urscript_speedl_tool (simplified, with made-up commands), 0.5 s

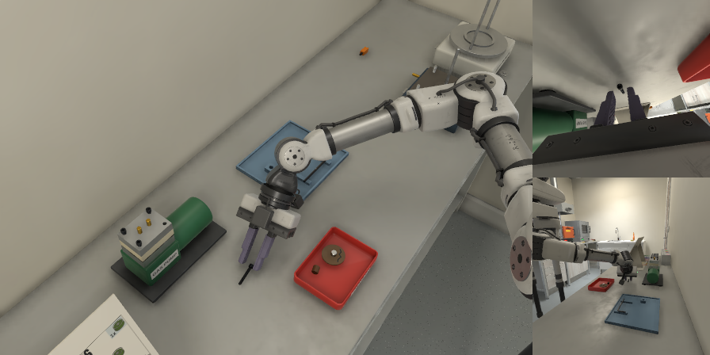R -9 842 522, -34 71 -62, 87 -1 -49, 22. Base. Camera 866, 2 75 66, 100 -3 0

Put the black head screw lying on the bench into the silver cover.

speedl(in_tool([0.005, 0.000, 0.006, 0.00, 0.01, 0.00]), a=5)
rq_move(204)
set_base([0.000, 0.000, 0.000])
